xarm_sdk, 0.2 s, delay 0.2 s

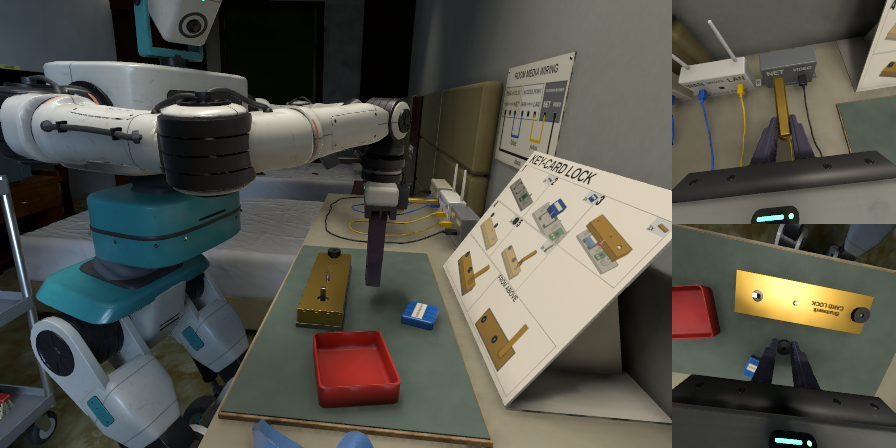R 466 -5 63, -1 0 -100, -29 96 0, 24. L 435 401 104, 55 15 -82, 26 -97 0, 21. Base. Camera 609 -606 344, -32 90 -30, 94 35 4
right.set_servo_cartesian([465.8, -4.6, 62.9, -179.9, -0.6, -163.4])
right.set_gripper_position(161)
left.set_servo_cartesian([434.8, 401.2, 103.9, 179.9, -34.7, 15.0])
left.set_gripper_position(142)
base.move(0.0, 0.0, 0.0)

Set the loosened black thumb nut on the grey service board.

right.set_servo_cartesian([468.0, -4.3, 30.4, -180.0, 0.0, -180.5])
right.set_gripper_position(100)
left.set_servo_cartesian([434.6, 401.3, 104.3, 179.8, -34.7, 15.1])
left.set_gripper_position(76)
base.move(-0.1, 0.0, 0.0)
